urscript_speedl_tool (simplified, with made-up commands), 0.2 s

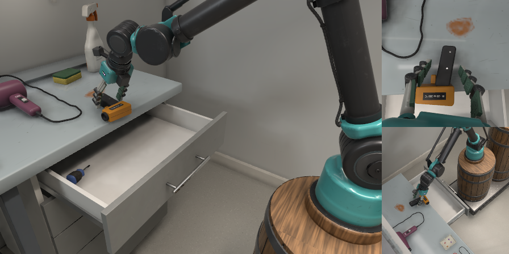R -253 406 830, -35 87 34, 70 0 72, 72. Camera 1299, 2 52 86, 100 -4 0

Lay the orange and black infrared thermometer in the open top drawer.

speedl(in_tool([-0.009, 0.004, 0.038, 0.00, 0.00, 0.00]), a=5)
rq_move(97)
